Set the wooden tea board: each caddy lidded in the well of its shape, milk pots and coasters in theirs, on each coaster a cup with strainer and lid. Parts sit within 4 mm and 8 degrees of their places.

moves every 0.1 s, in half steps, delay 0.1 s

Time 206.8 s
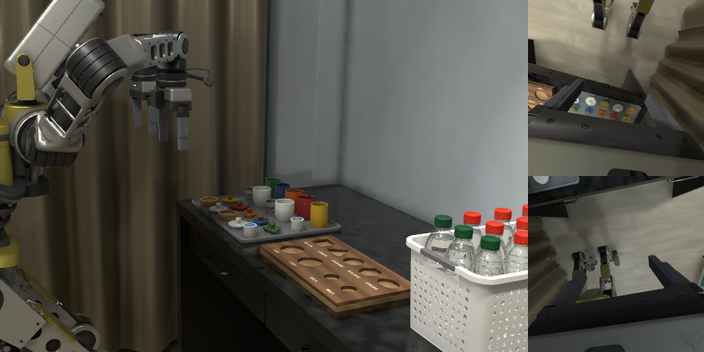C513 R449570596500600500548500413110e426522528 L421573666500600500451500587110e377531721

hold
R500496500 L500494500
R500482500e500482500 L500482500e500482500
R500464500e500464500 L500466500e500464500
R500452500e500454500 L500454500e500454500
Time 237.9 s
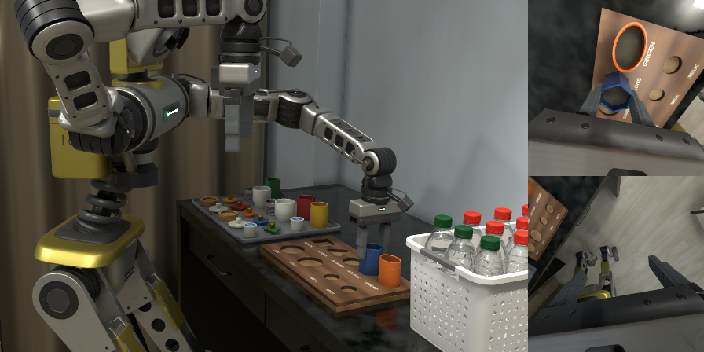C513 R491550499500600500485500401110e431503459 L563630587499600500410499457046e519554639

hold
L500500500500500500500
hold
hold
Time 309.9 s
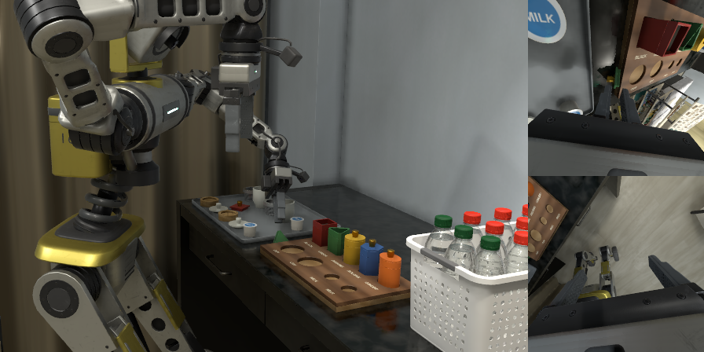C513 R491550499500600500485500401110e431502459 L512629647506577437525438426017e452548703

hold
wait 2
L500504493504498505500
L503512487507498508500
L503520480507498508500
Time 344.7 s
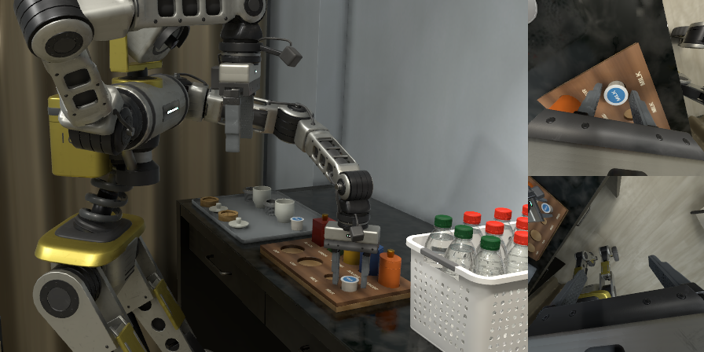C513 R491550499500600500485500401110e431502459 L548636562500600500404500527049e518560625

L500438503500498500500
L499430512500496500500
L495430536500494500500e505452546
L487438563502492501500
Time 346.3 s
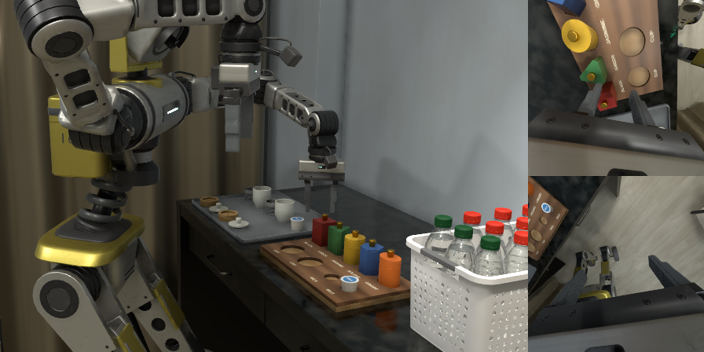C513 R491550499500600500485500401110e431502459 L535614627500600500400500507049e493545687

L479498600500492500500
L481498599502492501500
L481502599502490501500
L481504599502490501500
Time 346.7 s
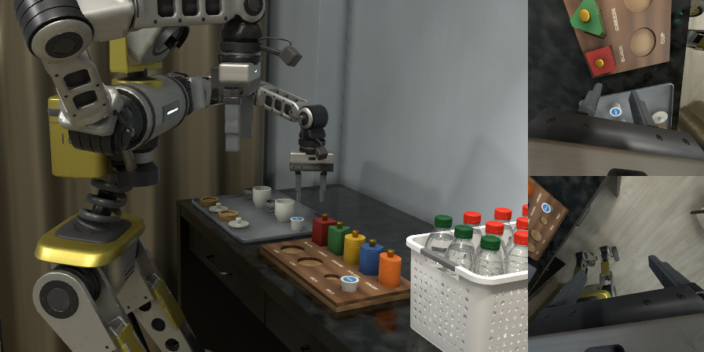C513 R491550499500600500485500401110e431502459 L531614648500600500400500500049e476546697

L480516598500492500500
L482530592500492500500
L485544572502492501500
L492554547502492501500
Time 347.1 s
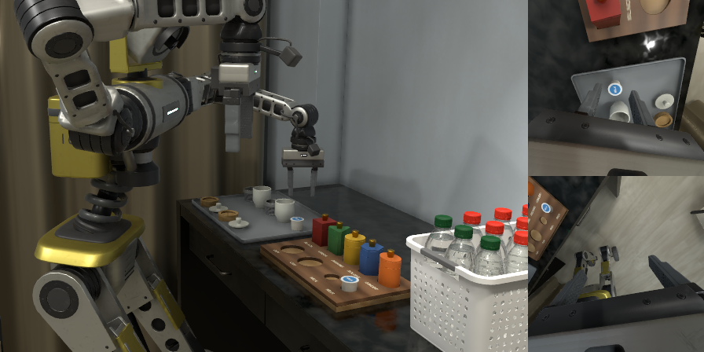C513 R490550499500600500485500401110e431502459 L526619669500600500400500493049e463548701

L497552523500492500500
L498540509500494500500
L499522502
hold
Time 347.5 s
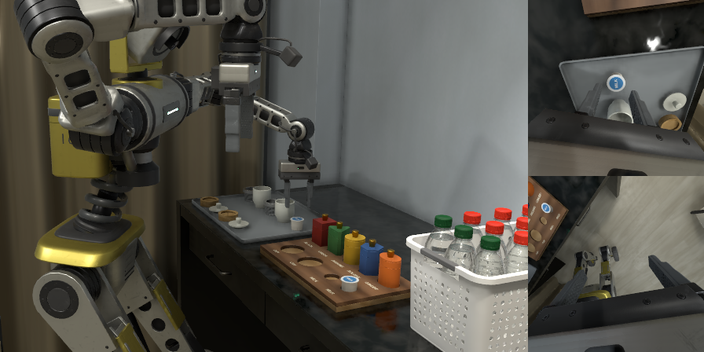C513 R491550499500600500485500401110e431502459 L525629673499600500401499489049e464549701

hold
hold
hold
L500512500
L500526500
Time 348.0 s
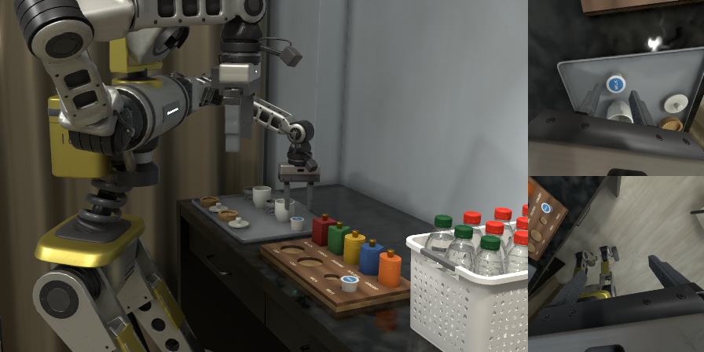C513 R490550499500600500485500401110e431502459 L525631673500600500401500489049e464549701

L500536500
L500538500
L498530499
L500520500
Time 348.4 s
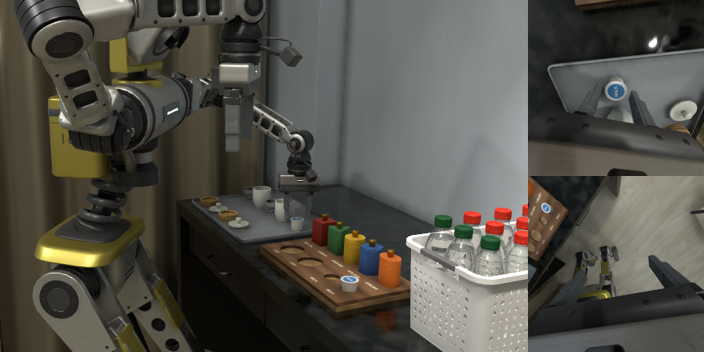C513 R491550499500600500485500401110e431502459 L525637673499600500401499489049e467550700

L501512498
L501508498
hold
hold
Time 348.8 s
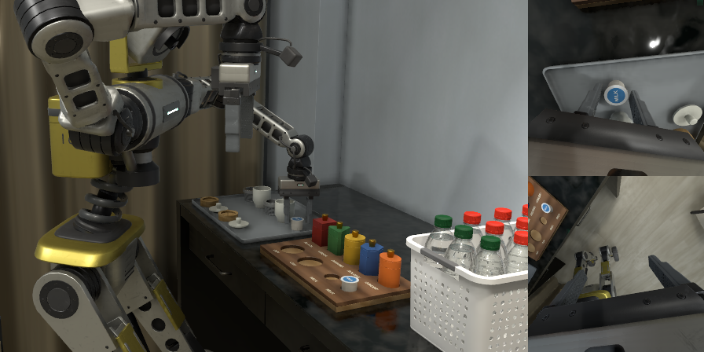C513 R491550499500600500485500401110e431502459 L525639673500600500401500489049e468550700

hold
L500500500500500500485
hold
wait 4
L500484500
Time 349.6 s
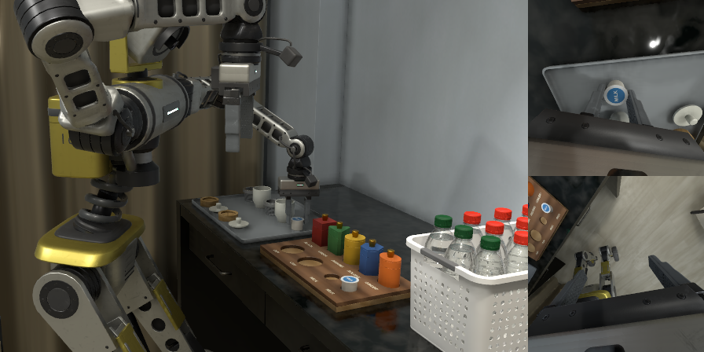C513 R491550499500600500485500401110e431502459 L525639673500600500401500489038e468550700

L500468500
L500448500
L500430500
L499414494
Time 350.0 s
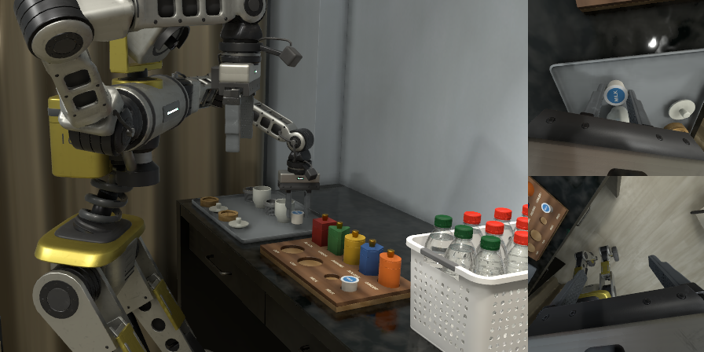C513 R491550499500600500485500401110e431502459 L525628673500600500401500489038e464549701

L501408486
L506420459
L513440431
L516464411e556488483
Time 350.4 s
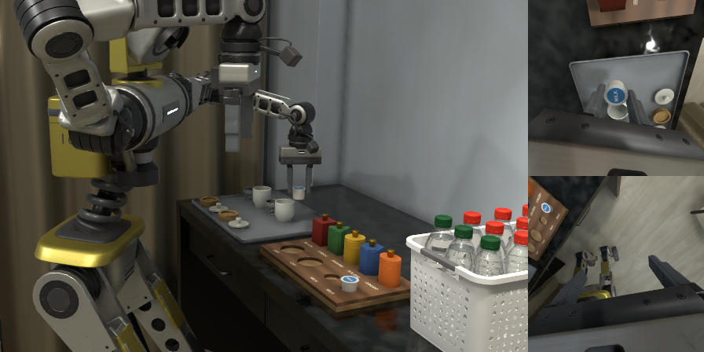C513 R490550499500600500485500401110e431502459 L526613667500600500401500489038e465547701

Re500494500 L516482401500500500500e567484476
L515494398e572486469
L515500398e578492461
L515502398e577492456
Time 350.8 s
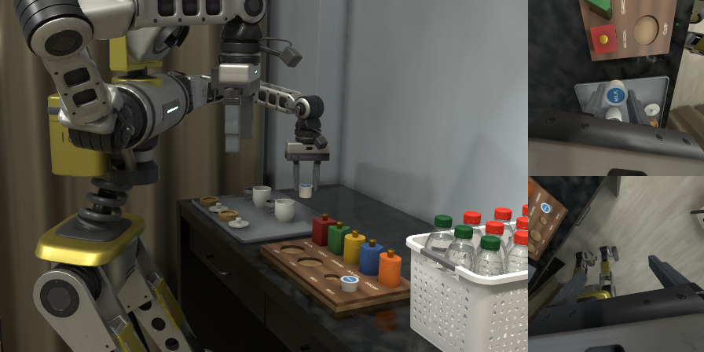C513 R490550499500600500485500401110e431502459 L530609646500600500401500489038e481545694

L515502398e579494447
L515502398e575492442
L515502398
L515502398
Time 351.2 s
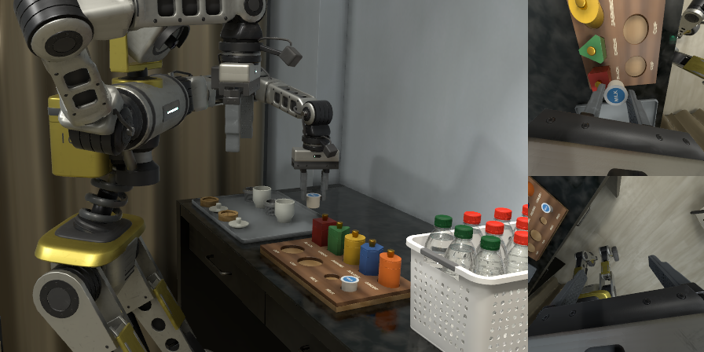C513 R491550499500600500485500401110e431502459 L533610624500600500401500489038e498543682

L515502398
L515502398
L514504400
L516510401
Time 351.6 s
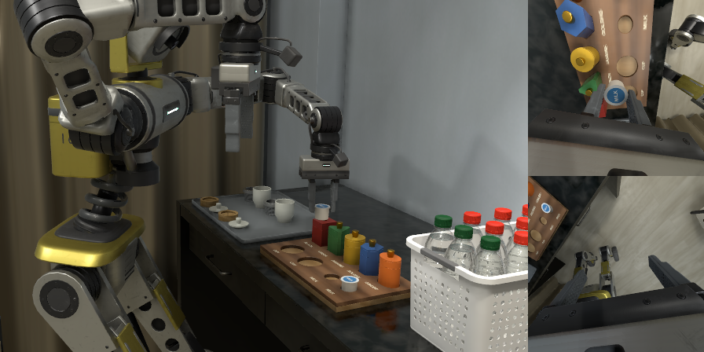C513 R491550499500600500485500401110e431502460 L537610601500600500401500489038e511544665

L515520403
L513540414e529514419
L510560432
L508570461
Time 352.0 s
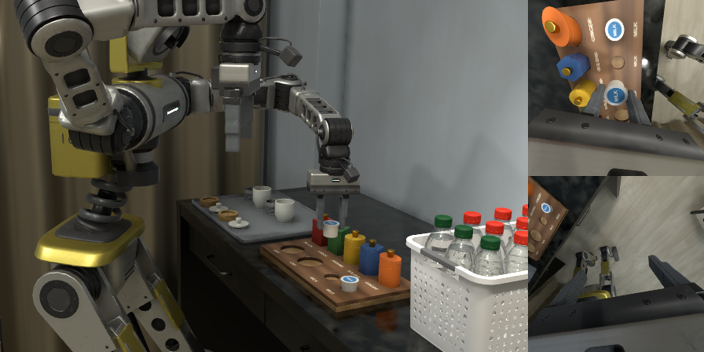C513 R491550499500600500485500401110e431502459 L540617582499600500401499489038e518547647

L504570485
L501556498
L499540502
L500520503
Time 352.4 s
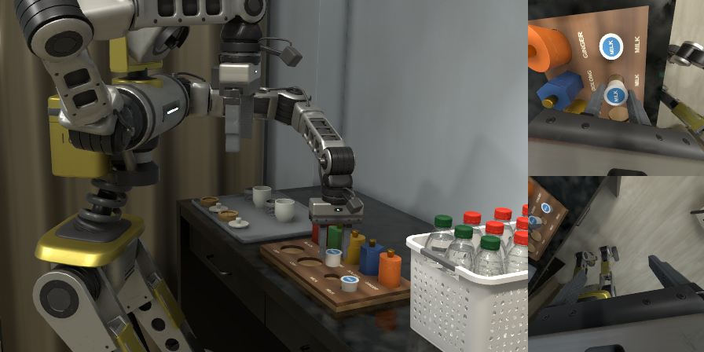C513 R491550499500600500485500401110e431502459 L540631578500600500401500489038e518554643

hold
L500500500
L500500500500498500500
hold
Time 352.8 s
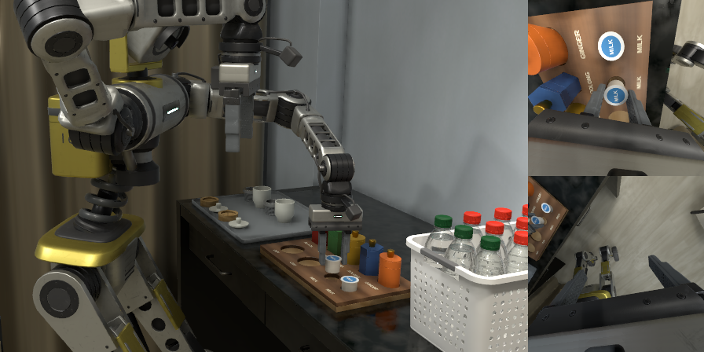C513 R491550499500600500485500401110e431502459 L540632578500600500401500489038e518555643

hold
L500506500
L497512500
L497514500
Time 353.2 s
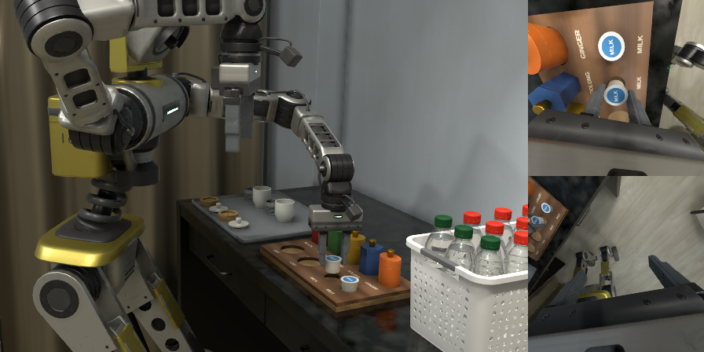C513 R491550499500600500485500401110e431502459 L540633578500600500401500488038e518555643

L500514500
L500514500
L500514500
L500512500
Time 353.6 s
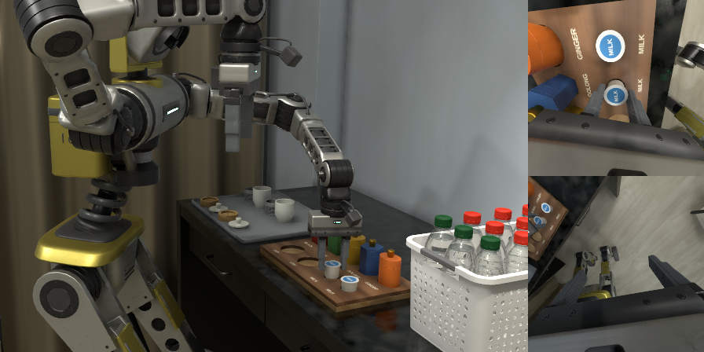C513 R491550499500600500485500401110e431502459 L540636578500600500401500488038e518557642

L500510500
hold
hold
hold
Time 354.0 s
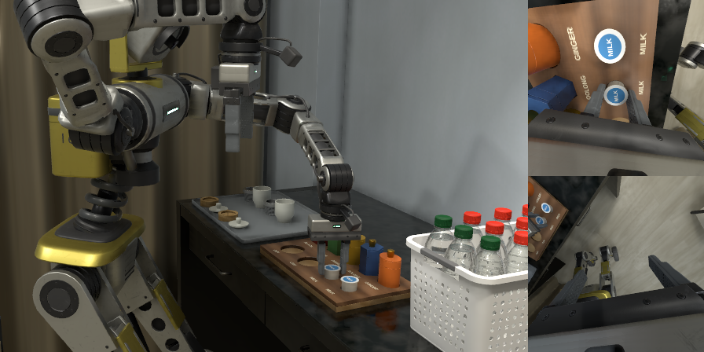C513 R491550499500600500485500401110e431502459 L540637578500600500401500488038e518558642

L500500500500500500511
hold
hold
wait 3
L500480500
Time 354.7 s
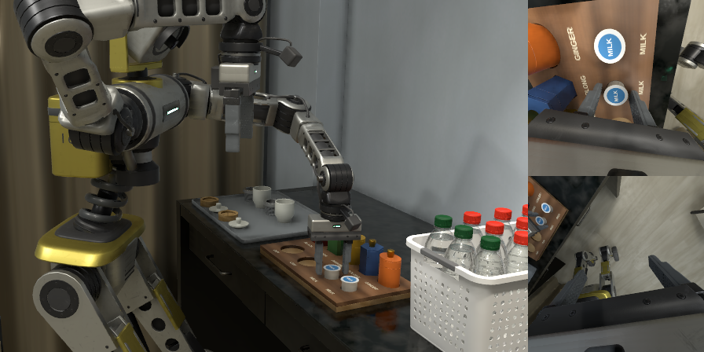C513 R491550499500600500485500401110e431502459 L540637578500600500401500488049e518558642

L498462506
L486454525500492500500
L472460549500484500500
L462474569500476500500
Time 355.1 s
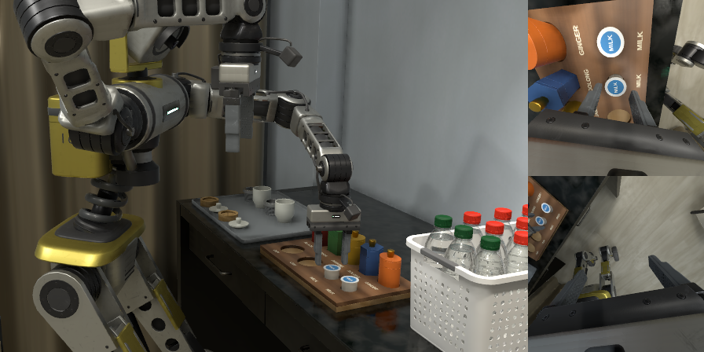C513 R491550499500600500485500401110e431502459 L538630582500600500401500484049e517553650

L455488584500470500520
L450496591502470501500
L448500591502470501500
L450502591500468500500
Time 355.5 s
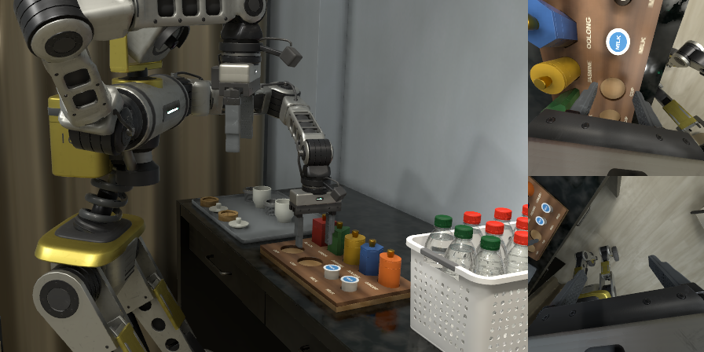C513 R491550499500600500485500401110e431502459 L527627602500600500408500461069e508551669

L450502591499468502500e437490585
L449502592500470503500
L450500591502470501500
L450502591502468501500
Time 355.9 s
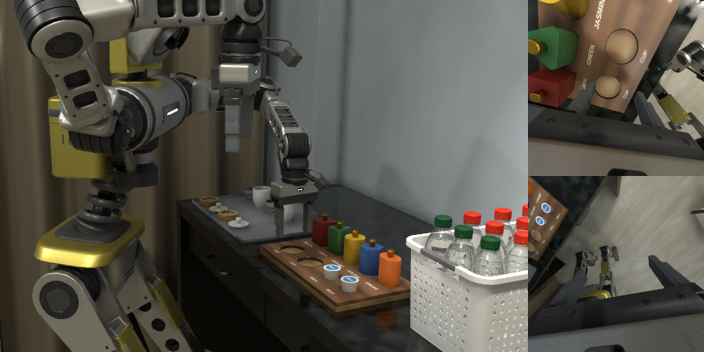C513 R491550499500600500485500401110e431502460 L517627620500600500418500443069e492550687

L449502589502468501500
L449502589500470500500
L450502591500470500500
L450502591502470501500
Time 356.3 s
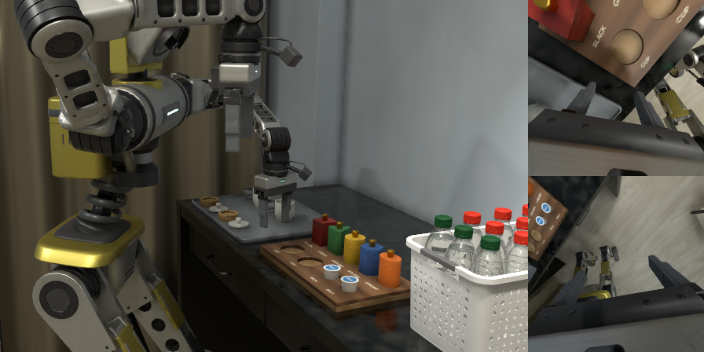C513 R491550499500600500485500401110e431502460 L506627639500600499434500425069e468550700

L450502591502470501500
L450502591500468500500
L449502592500468500500
L450502591502470501500
